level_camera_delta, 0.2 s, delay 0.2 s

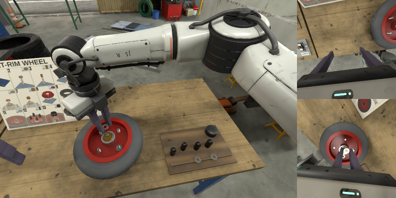R -152 392 249, 1 100 -2, 58 1 81, 22. L -398 361 116, 0 100 0, 98 0 17, 104. Base. Camera 1363, 0 72 69, 100 0 0

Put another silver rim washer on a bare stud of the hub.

R467501512501500501489 L500500500500500500500 B500500500
